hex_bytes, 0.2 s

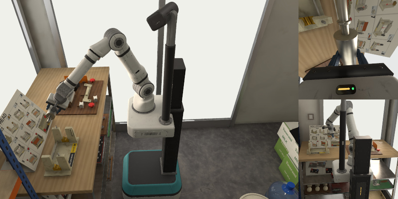R -561 899 1033, -56 80 21, -83 -56 -4, 50. Base. Camera 1099, 0 62 78, 100 -1 0

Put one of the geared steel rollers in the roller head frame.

A8C76B6B08F37B77C0A3C800800800
